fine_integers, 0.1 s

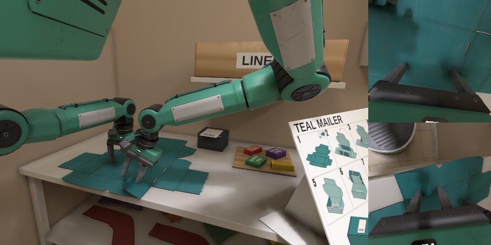R 459 -60 37, 13 37 -92, 28 88 39, 40. L 600 -6 15, 0 0 -100, 30 96 0, 109. Base. Camera -163 -215 377, 97 -1 -26, -1 -100 2
45886,-6040,3738,4613,29762,6106,3978,59951,-584,1479,4699,31012,-4,10888,0,0,0

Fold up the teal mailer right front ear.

48164,-9403,5427,4646,29890,5730,3980,59771,-445,170,4605,31069,131,10980,0,0,0
